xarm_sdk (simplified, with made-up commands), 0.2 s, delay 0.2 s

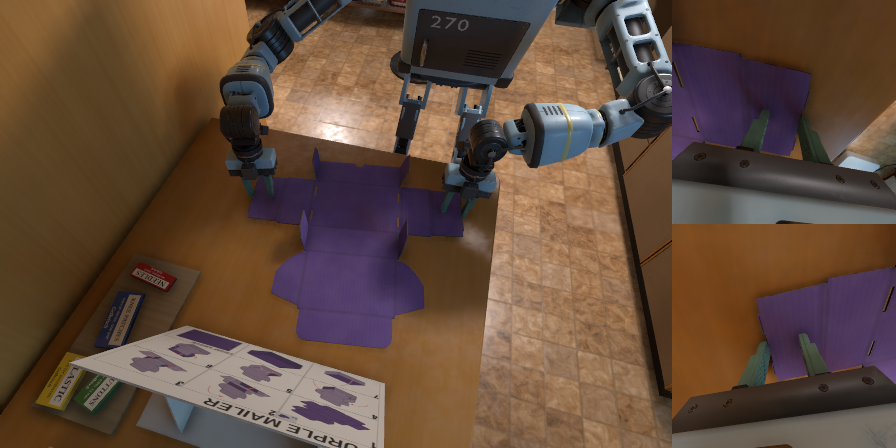R 546 -434 777, 12 11 -99, -23 97 9, 41. L 476 56 776, 14 -7 -99, -6 100 -8, 41. Base. Camera 1112 -95 1544, -55 -13 -82, -25 97 1
right.set_servo_cartesian([545.9, -434.2, 777.3, 175.1, 8.0, -167.6])
right.set_gripper_position(320)
left.set_servo_cartesian([476.2, 55.7, 776.5, -175.3, 7.9, -176.0])
left.set_gripper_position(316)
base.move(0.0, 0.0, 0.0)

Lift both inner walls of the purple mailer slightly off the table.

right.set_servo_cartesian([546.6, -426.9, 795.2, 173.6, 14.4, -175.3])
right.set_gripper_position(311)
left.set_servo_cartesian([478.0, 48.7, 795.4, -173.8, 13.8, -168.4])
left.set_gripper_position(307)
base.move(0.0, 0.1, 0.0)
